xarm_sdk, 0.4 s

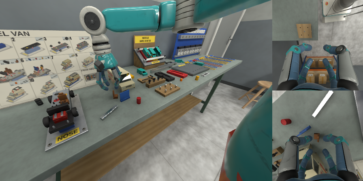R 470 -201 66, -8 -6 -99, 98 19 -9, 42, tips 0 -27 123, 27 0 123, 0 28 123, -28 0 123. L 353 279 239, 0 0 -100, -78 -62 0, 44, tips 0 29 123, 29 0 123, 0 -28 123, -29 0 123. Base. Head -41 32. Camera 145 -58 251, 64 -55 -53, -65 -76 0
right.set_servo_cartesian([470.5, -200.7, 66.4, -174.6, 2.7, 101.4])
right.set_gripper_position(282)
right.move_thumb(0.0, -27.4, 122.8)
right.move_index(27.3, 0.0, 122.9)
right.move_middle(0.0, 27.9, 122.7)
right.move_ring(-28.1, 0.0, 122.7)
left.set_servo_cartesian([353.3, 278.9, 239.4, -179.7, 0.1, -51.4])
left.set_gripper_position(295)
left.move_thumb(0.0, 28.8, 123.1)
left.move_index(28.8, 0.0, 123.0)
left.move_middle(0.0, -28.4, 123.0)
left.move_ring(-28.7, 0.0, 123.2)
base.move(0.0, 0.0, 0.0)
head.move(-40.5, 31.9)

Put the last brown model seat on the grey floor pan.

right.set_servo_cartesian([469.1, -201.5, 52.5, -174.6, 2.7, 101.3])
right.set_gripper_position(226)
right.move_thumb(0.0, -23.4, 122.8)
right.move_index(23.3, 0.0, 122.9)
right.move_middle(0.0, 23.9, 122.7)
right.move_ring(-24.0, 0.0, 122.7)
left.set_servo_cartesian([353.5, 279.0, 239.3, -179.7, 0.0, -51.4])
left.set_gripper_position(297)
left.move_thumb(0.0, 28.9, 123.1)
left.move_index(29.2, 0.0, 123.4)
left.move_middle(0.0, -29.4, 123.5)
left.move_ring(-29.2, 0.0, 123.4)
